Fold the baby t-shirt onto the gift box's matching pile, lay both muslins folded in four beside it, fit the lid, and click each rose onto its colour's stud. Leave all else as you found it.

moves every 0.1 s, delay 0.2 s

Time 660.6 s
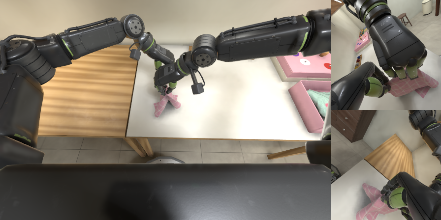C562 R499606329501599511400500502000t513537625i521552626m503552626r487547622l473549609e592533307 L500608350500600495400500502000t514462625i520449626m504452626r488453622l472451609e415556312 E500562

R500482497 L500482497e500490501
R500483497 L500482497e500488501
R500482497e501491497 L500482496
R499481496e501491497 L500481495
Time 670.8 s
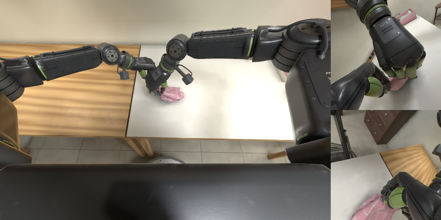C562 R492620336511598516410517460000t514537625i521552626m503552626r487547622l473549609e575547315 L484621356518598502410517460000t514461625i520449626m504452626r488453622l472451609e396561300 E500562

R487511492 L487511492501500498500
R488510492501500499500 L488510492501500498500e492505491
R489510493501500499500 L489508493e493505491
R490509494501500499500 L490507494500501499500e494505492
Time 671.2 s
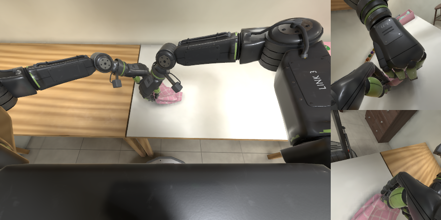C562 R486625333514597518411520460000t514537625i521552626m503552626r487547622l473549609e567548317 L478626352521598504411520460000t514461625i520449626m504452626r488453622l472451609e391564294 E500562

R492508494501500499500 L491507494e495507492
R492507494 L492507494501500499500e495506492
R493506495 L493505494
R494505495501500499500 L494504495500500499500
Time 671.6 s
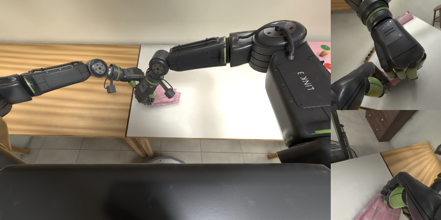C562 R482629331516597519411523461000t514537625i521552626m503552626r487547622l473549609e562550318 L473630350523597504411522460000t514461625i520449626m504452626r488453622l472451609e388566291 E500562

R495504496 L496503497500500499500
R496503497 L496503497
R498502498500500500500
R499501497 L499500498
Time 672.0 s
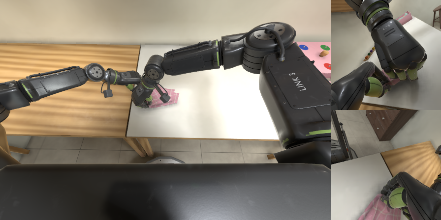C562 R478632329517596520411524461000t514537625i521552626m503552626r487547622l473549609e558551318 L470633349524597505411524460000t514461625i520449626m504452626r488453622l472451609e386568288 E500562

R500500498
hold
hold
hold
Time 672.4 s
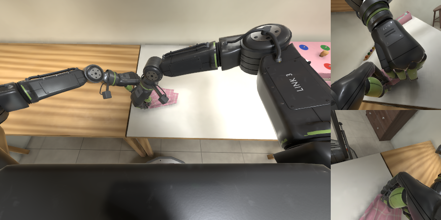C562 R478633329518596520411524461000t514537625i521552626m503551626r487547622l473549609e557552318 L469634348524597505411524460000t514461625i520449626m504452626r488453622l472451609e386568287 E500562

hold
hold
R502498499 L502499499
hold
L502498499
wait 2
L501499499i500512495m500506496
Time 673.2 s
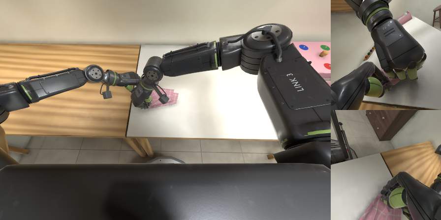C562 R478633329518596520411524461000t514537625i521552626m503552626r487547622l473549609e557552318 L469634348524597505411524460000t514461625i520449626m504452626r488453622l472451609e386568287 E500562

Rt503512496i499496498m501499498r500506500l498505501 Lt502487495i501506498m500500498r499495501l499495501
Rt502499499i500508500m501509499r500510500l498513501 Lt501502498i501490501m500489499r500489500l499488501
Rt501489500i500516501m501515500r500519500l499519501 Lt500513500i500485500m500482500r500481500l499481500
Rt501485500i500516500m500514499r500513500l501516499 Lt500516500i500483500m501484500r500486500l500483500
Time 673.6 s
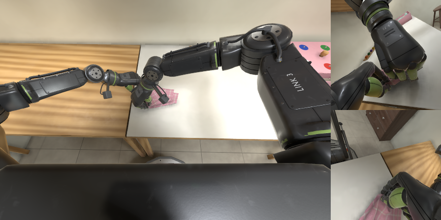C562 R478633329518596520411524461000t514538624i521553626m503553626r487550622l472552610e557552318 L469633348524597505411524460000t515461625i521448626m503451625r487450622l472448610e386568287 E500562

Rt500489501i500509500m500509500r501509500l501508499 Lt500512501i500490499m500490500r500491500l501491499
Rt500496500i500503499r500505500l501503499 Lt500504500r500495500l501496499
Rr500504500 Lm500498500
hold
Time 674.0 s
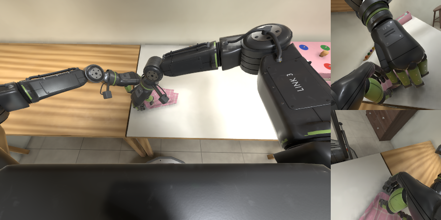C562 R478633329518596520411524461028t515525625i521568626m504568625r488566622l472570609e557552318 L469633348524597505411524460027t515475624i521432626m504433625r487434622l472430610e386568287 E500562

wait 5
R500498499 L501498499
R499497499 L501497499
R498496499 L500495499
R498495498499500501500 L500494500500500501500
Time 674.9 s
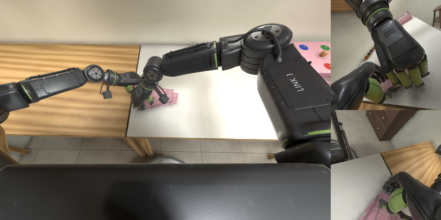C562 R478633329518596520411524461028t515525624i521569625m504569625r487569622l473571609e557552318 L469633348524597505411524460028t515475624i521432625m504432625r487431622l472429609e386568287 E500562

R497493498 L501492500
R497492498499500502500 L501492499499500502500
R497492498 L500492499
R498492498 L500491500500500502500
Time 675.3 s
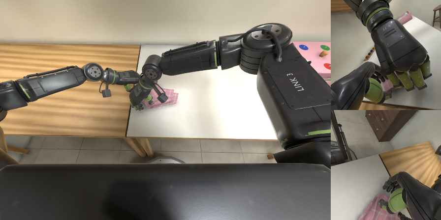C562 R476631328517597519411523460028t515525624i521569625m504569625r487569622l473571609e557551318 L469631348524597505411524460028t515475624i521432625m504432625r487431622l472429609e385567287 E500562

R499491498499500502500 L500491500
R500491498 L500491500499500501500
R503492499 L500491501499500502500
R504491500500500502500 L500491501
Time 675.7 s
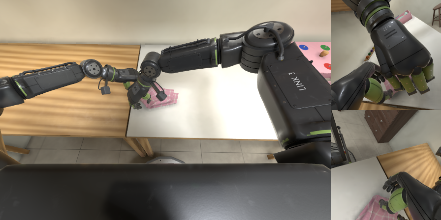C562 R475628328514597518411520460028t515525624i521569625m504569625r487569622l473571609e558550318 L469628349521598504411521460028t515475624i521432625m504432625r487431622l472429609e385565288 E500562

R506490500499502503500 L500490500499499502500
R508490499499504503500e510492500 L499490500499498502500
R510490499499508503500e514490499 L499490501499496502500e499489502
R512490499498512504500e519492498 L498490501499494503500e500492502
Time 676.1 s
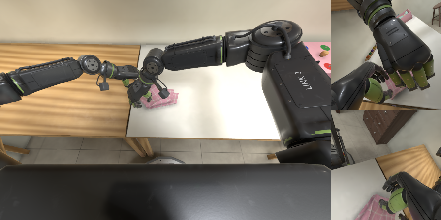C562 R476625328512598516410517461028t515525624i521569625m504569625r487569622l473571609e561549318 L468625349519598503411518459028t515475624i521432625m504432625r487431622l472429609e385562288 E500562

R515490500498514505500 L499489502499494503500e500489502
R517491501499515504500 L499490501499494503500e500487503
R517490501499515504500 L499488502499494503500
R518490501498514505500 L499490501499494503500
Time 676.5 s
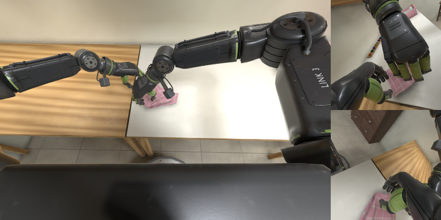C562 R481621328509599513404512475028t515525624i521569625m504569625r487569622l473571609e569545317 L467621350515599502413514453028t515475624i521431625m504432625r487431622l472429609e385558289 E500562

R519490501498514505500 L499491502499494503500
R520491502498514504500 L500491502498494503500
R521491503499514504500 L501491501498494503500
R521492503499514504500e523491490 L501492502499494503500
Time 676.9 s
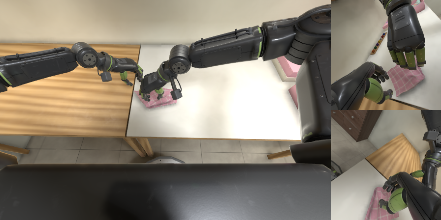C562 R488617329505599509400505497028t515525624i521569625m504569625r487569622l473571609e579540314 L466617351511599502417510445028t515475624i521431625m504432625r487431622l472429609e384553290 E500562

R520493503498515504500 L501493502499494503500
R519493504498515503500 L501493502500493502500
R519495504498516502500 L502495502500493501500
R518496505498516502500 L502495502500494501500
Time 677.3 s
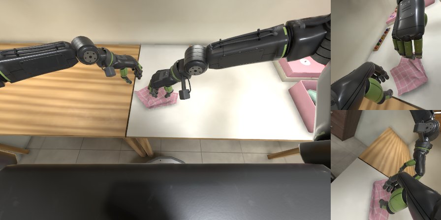C562 R496614331500600507402499519028t515525624i521569625m504569625r487569622l473571609e589537310 L465614352506600500422505437028t515475624i521431625m504432625r487431622l472429609e385551291 E500562

R517497505498516502500 L503495502500494501500
R517497506498516501500e514502492 L504496502500494500500
R517497506498516501500e513501492 L504497502500494500500
R516497507498516501500e513503492 L504498502500494501500
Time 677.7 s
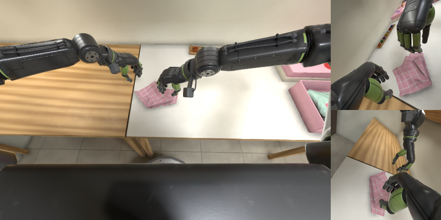C562 R504612333498600504409497542028t515525624i521569625m504569625r487569622l473571609e596539306 L466612354505600501429504430028t515475624i521431625m504432625r487431622l472429609e386549292 E500562

R516498506498517502500e512506492 L504498502500494501500
R516498507498516502500 L505498502500494500500
R514498506498514501500 L504498502500495500500
R511499505499512501500 L503499501500496501500
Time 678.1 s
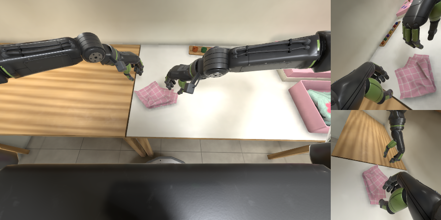C562 R511611336497600502422497563028t515525624i521569625m504569625r487569622l473571609e602540302 L468611355504600501436503424028t515475624i521431625m504432625r487431622l472429609e387549294 E500562

R508499503499508501500 L503498501500497501500
R506499502499506500500 L502499500500498500500
L501499499
L500499499500499500500
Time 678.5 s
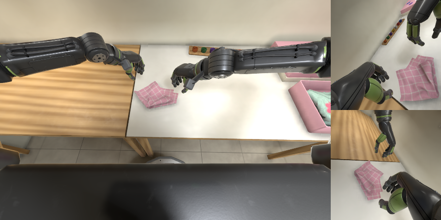C562 R516611339495600500435497576028t515525624i521569625m504569625r487569622l473571609e605542300 L469611356504600501440503420028t515475624i521431625m504432625r487431622l472429609e389549295 E500562

hold
hold
hold
hold
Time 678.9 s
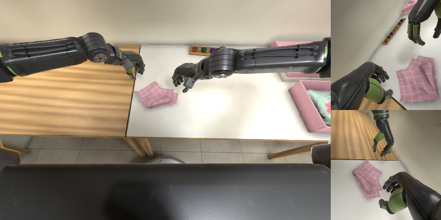C562 R516611339495600500437497577028t515525624i521569625m504569625r487569622l473571609e605542299 L469611356504600500442503419028t515475624i521431625m504432625r487431622l472429609e389549296 E500562

L500499499
R499499499 L499499499
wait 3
R502500498500502500500 L503500499500503500500
R505500498500503500500 L505500499500505500500
R507500497500505500500 L508501500500508501500
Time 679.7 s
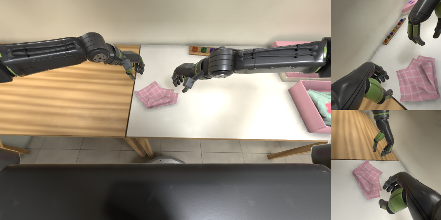C562 R516611339495600500437497577028t515525624i521569625m504569625r487569622l473571609e605542300 L469611356504600500442503419028t515475624i521431625m504432625r487431622l472429609e389549295 E500562

R509499497500507500500 L511501501500511501500
R511500496500509500500 L515502501500514501500e511499510
R513500496500510500500 L517503500500517501500e514499512
R513501496500510500500 L518503500501518501500e513501511
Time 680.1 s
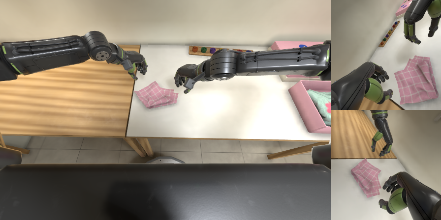C562 R519612338495600500443497582028t515525624i521569625m504569625r487569622l473571609e607544298 L472612356503600500433502426028t515475624i521431625m504432625r487431622l472429609e391550297 E500562

R513501496499510499500 L518504500501518501500e514504511
R512501495499510499500 L518504499500517501500
R512500497500511500500 L519503499500517501500
R511503496500510500500e503500497 L519505498500517501500
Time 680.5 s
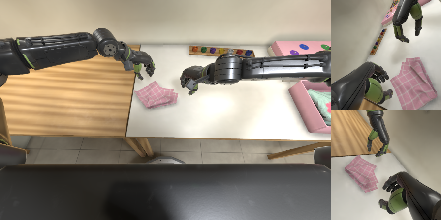C562 R524612337496600500455498589028t515525624i521569625m504569625r487569622l473571609e609545295 L479614357501600500416501446028t515475624i521431625m504432625r487431622l472429609e397550302 E500562

R510503497500510499500e502501499 L520504498500516500500
R510503497500510499500e502503499 L521505498500516499500
R509504497499510499500 L520506498500516500500
R509504497499510499500 L520506497501516500500
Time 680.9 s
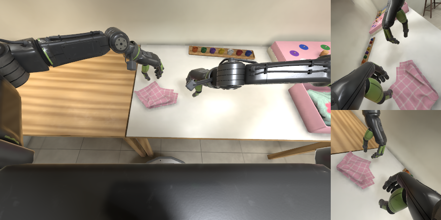C562 R529613336496600501470498595028t515525624i521569625m504569625r487569622l473571609e611546294 L488616357500600500405500468028t515475624i521431625m504432625r487431622l472429609e404554307 E500562

R508504498500509499500 L519506497501515500500
R507503498500510499500 L517507497500515500500
R505503498500510499500 L515507497500515500500
R504503498499508499500 L512508497500511500500
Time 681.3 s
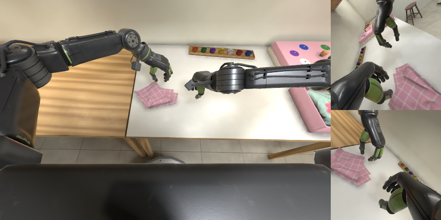C562 R533616335497600500484499599028t515525624i521569625m504569625r487569622l473571609e611548293 L496619356500600500400500491028t515475624i521431625m504432625r487431622l472429609e413558311 E500562

R504503499499506499500 L509508498501506500500
R503502499500506500500 L507508498501503500500
R502502499500506499500 L505508498501503500500
R501502499499505499500 L503509499501503500500
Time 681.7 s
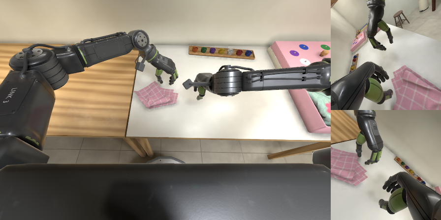C562 R536617335498600500497500600028t515525624i521569625m504569625r487569622l473571609e610550294 L502623355500600500400500508028t515475624i521431625m504432625r487431622l472429609e420562313 E500562

R501502499499505499500 L502509499501504500500
R501501499500505499500 L501507499500503500500
R501501500500505500500 L501505499500502500500
R500500500500503500500 L500504499501502500500
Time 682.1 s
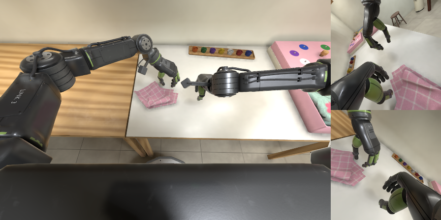C562 R537619335499600499505501600028t515525624i521569625m504569625r487569622l473571609e609551295 L504627355500600501401499513028t515475624i521431625m504432625r487431622l472429609e423565313 E500562

R500500499500502499500e498497503 L500503499
hold
L499499499
hold
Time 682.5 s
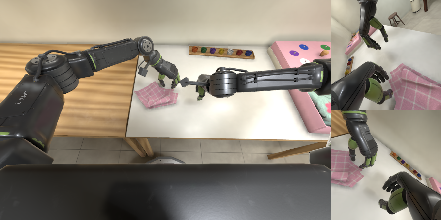C562 R537619335499600499510501599028t515525624i521569625m504569625r487569622l473571609e608551296 L504630355500600502401499515028t515475624i521431625m504432625r487431622l472429609e425567313 E500562

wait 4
L498499499
hold
hold
R499499499
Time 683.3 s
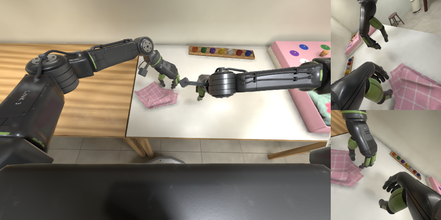C562 R537619335500600499510501599028t515525624i521569625m504569625r487569622l473571609e608551297 L504630355500600502401499515028t515475624i521431625m504432625r487431622l472429609e425567313 E500562

hold
L500500499
L500502499e503499501
L499505499e503501501
L499506500e503503500
L499508499
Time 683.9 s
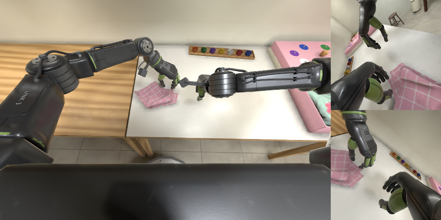C562 R537619335500600499510501599028t515525624i521569625m504569625r487569622l473571609e608551297 L504631355499600502401499516028t515475624i521431625m504432625r487431622l472429609e425567313 E500562

R499498499 L499507499
L499507499
L499506499
L499504499
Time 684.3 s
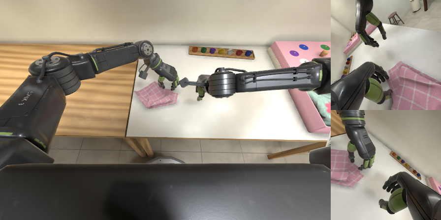C562 R537619335500600499510501599028t515525624i521569625m504569625r487569622l473571609e608551297 L504634355500600502401499515028t515475624i521431625m504432625r487431622l472429609e425568313 E500562

hold
hold
hold
L500500499
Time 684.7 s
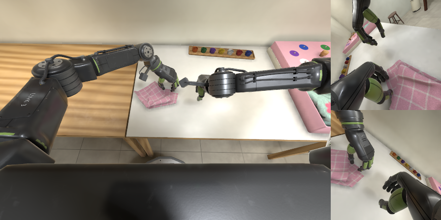C562 R537619335500600499510501599028t515525624i521569625m504569625r487569622l473571609e608551297 L504636355500600502401499515028t515475624i521431625m504432625r487431622l472429609e426570313 E500562

L500501499
L499502499
L499502499
L499503499
hold
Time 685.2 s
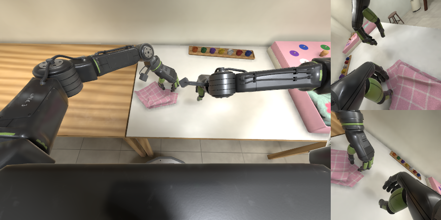C562 R537619335500600499510501599028t515525624i521569625m504569625r487569622l473571609e608551297 L504637355500600502401500515028t515475624i521432625m504432625r487431622l472429609e426570313 E500562

hold
hold
hold
L499503499
Lt500499500
Li500499501
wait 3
L498504499500500499500
L498503499
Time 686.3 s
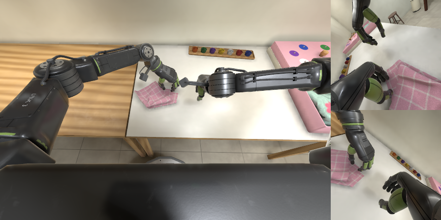C562 R537619335500600499510501599028t515525624i521569625m504569625r487569622l473571609e608551297 L504637356500600502401500515027t515475624i521433625m504432625r487431622l472429609e427570313 E500562

L498503499500500499500i500498500
Li500498500
hold
hold
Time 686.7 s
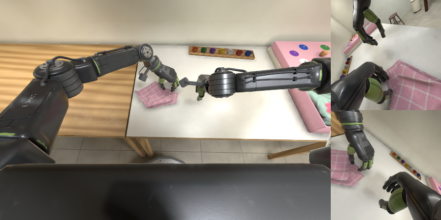C562 R537619335500600499510501599028t515525624i521569625m504569625r487569622l473571609e608551297 L504637356502600502401502515027t515474624i521432625m504432625r487431622l472429609e426571313 E500562

Lt500501500
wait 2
Lt500496500i500505500m500504500r500506500l500505500
hold
Li500506500m500504500r500506500l500505500
Lt500496500i500506500m500504500r500506500l500505500
L499502498i500506500m500504500r500506500l500505500
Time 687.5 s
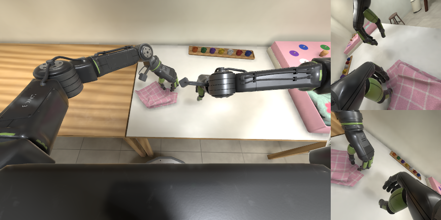C562 R537619335500600499510501599028t515525624i521569625m504569625r487569622l473571609e608551297 L504637356502600502401502515022t515472624i521435626m504435625r487436622l472433609e426571313 E500562

Lt500497500i500506500m500505500r500506500l501505500
Lt500496500i500506500m500505500r500506499l501505500
L498503499t500496500i500506500m500505500r500506499l500505500
Lt500496500i500506500m500505500r500506500l500505500
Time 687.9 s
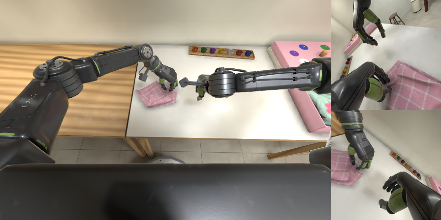C562 R537619335500600499510501599028t515525624i521569625m504569625r487569622l473571609e608551297 L504637355502600502401502515013t515469624i521442626m504440625r487443622l472439609e426571312 E500562

Lt500496500i500506499m500505500r500505500l500505500
Lt500496500i500506498m500505500r500505500l500505500
Lt500495500m500505500l500505500
L499503498t500499500m500505500l500504500
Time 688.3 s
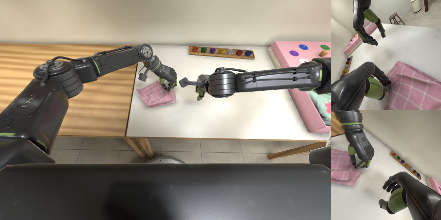C562 R537619335500600499510501599028t515525624i521569625m504569625r487569622l473571609e608551297 L504637356502600502401502515001t515464624i521450626m504447625r487451622l472446609e426571312 E500562

Lt500498500i499501500m500501500
Lt501491497i499505498m500502498
L499502498t501484495i499509497m500503498
Lt502480493i499511496m500504498
L499502499
